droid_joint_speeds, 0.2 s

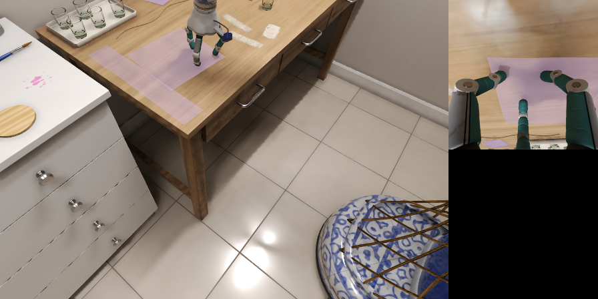R joints -1 27 -15 2 -9 -27 -23, 900 118 767, 14 -1 -99, 59 81 7, 66, tips 0 -41 146, 35 21 146, -35 20 147. Torso joints 496. Camera 412 639 1289, 34 -45 -83, -78 -62 2

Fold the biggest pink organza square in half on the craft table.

[-0.13, -0.10, 0.08, 0.17, -0.10, -0.12, -0.12, 0.54, 0.000, 0.000, 0.000, 0.000, 0.000, 0.000, 0.000, 0.000, 0.000, 0.000]
